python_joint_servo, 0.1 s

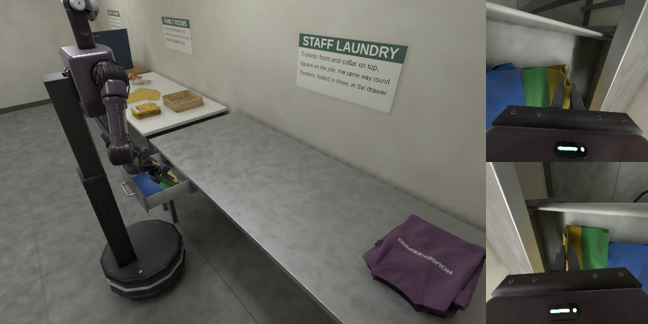R joints -16 28 -65 85 40 -22 -53, 259 -100 749, 63 11 -77, -77 -4 -64, 4. L joints -19 32 -65 86 43 -21 -47, 248 142 751, 64 -6 -76, 77 3 64, 11. Torso joints 901. Base. Camera -165 -1433 1693, 49 69 -54, 80 -60 -4
right.servo_j([-0.288, 0.497, -1.137, 1.478, 0.691, -0.380, -0.917])
right.gripper.move(0.004)
left.servo_j([-0.328, 0.567, -1.128, 1.505, 0.745, -0.366, -0.827])
left.gripper.move(0.011)
torso.move(0.901)
base.move(0.000, 0.000, 0.000)

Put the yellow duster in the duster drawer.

right.servo_j([-0.292, 0.490, -1.140, 1.465, 0.697, -0.370, -0.916])
left.servo_j([-0.332, 0.559, -1.131, 1.488, 0.749, -0.355, -0.824])
left.gripper.move(0.009)
